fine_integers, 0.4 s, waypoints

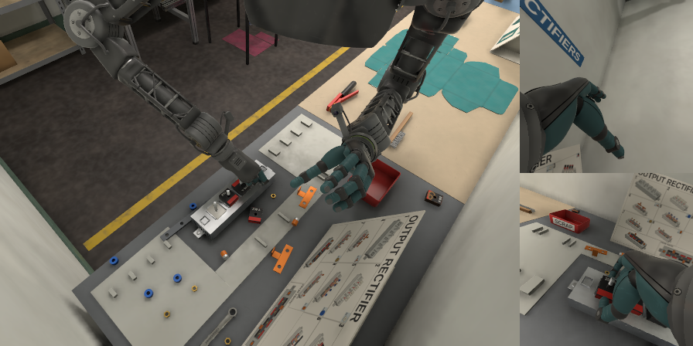R 237 -75 39, -28 12 -95, 39 92 0, 25, tips 16 19 107, 17 74 108, 6 45 63, -10 43 56. L 460 93 395, 77 -61 -15, -50 -44 -75, 96, tips 15 12 123, 21 -106 124, 4 -106 125, -13 -107 122. Base. Camera 745 87 805, -56 -16 -81, -30 95 3
23710,-7534,3949,-5682,-27835,-946,2490,1609,1940,10672,1666,7404,10769,629,4458,6289,-1028,4322,5594,46008,9266,39466,-16602,15889,-19627,9600,1501,1199,12308,2111,-10569,12422,399,-10623,12529,-1255,-10689,12155,0,0,0

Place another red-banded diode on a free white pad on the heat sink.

23678,-7544,3966,-5681,-27838,-936,3473,1591,1320,11038,1516,8112,11069,628,4308,6889,-1027,4041,6098,45994,9264,39462,-16602,15890,-19628,9600,1500,1196,12309,2112,-10564,12424,399,-10618,12530,-1257,-10691,12154,-5,-4,-1
